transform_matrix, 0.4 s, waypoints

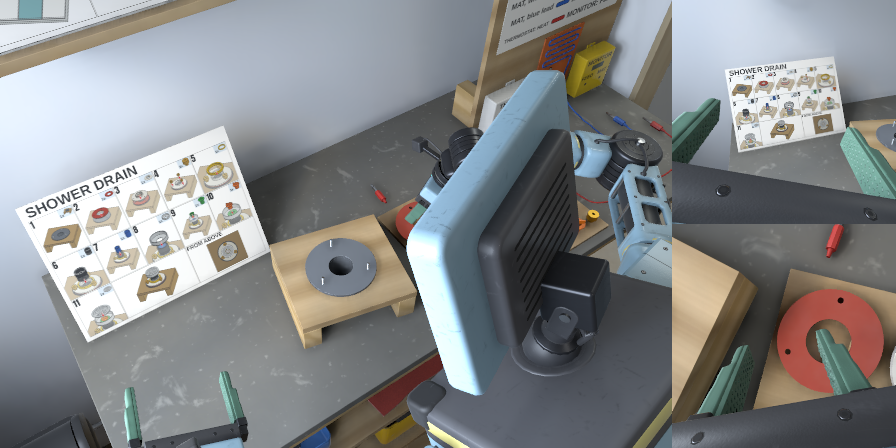R 547 -258 954, 37 15 -92, 32 -95 -3, 58. L 414 373 1180, 93 -36 -7, -36 -88 -29, 110. Base. Camera 18 448 1910, 49 -43 -76, -67 -74 -1
right matrix: 0.874 0.319 0.366 0.547 0.283 -0.947 0.150 -0.258 0.395 -0.028 -0.918 0.954; gripper: 0.058
left matrix: -0.043 -0.364 0.930 0.414 -0.297 -0.884 -0.360 0.373 0.954 -0.292 -0.070 1.180; gripper: 0.110
base: 0.000 0.000 0.000

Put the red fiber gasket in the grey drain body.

right matrix: 0.897 0.257 0.361 0.548 0.243 -0.966 0.085 -0.262 0.370 0.012 -0.929 0.900
